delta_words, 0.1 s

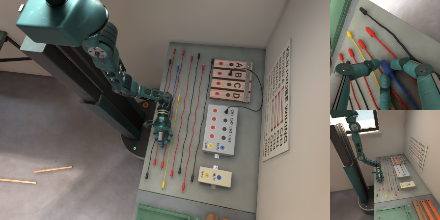R -189 1227 254, -11 64 -76, 9 77 63, 22, tips 0 -19 152, 17 10 152, -16 9 152. Base. Camera 1247, -13 93 34, 99 14 0

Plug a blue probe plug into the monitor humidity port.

R left 1 down 3 near 1 tipaway 0 open 1t500501500i501500501m499501500
